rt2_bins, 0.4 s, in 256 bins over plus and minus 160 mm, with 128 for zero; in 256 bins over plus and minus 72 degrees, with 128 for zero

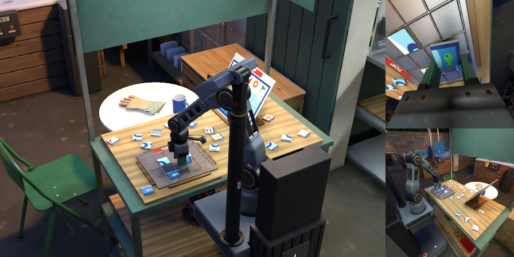R 389 147 91, 0 0 -100, -98 20 0, 45. Base. Camera -1122 898 1419, 72 -39 -57, -48 -88 -1

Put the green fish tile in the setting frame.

0 109 69 113 128 128 144 157 128 128 128
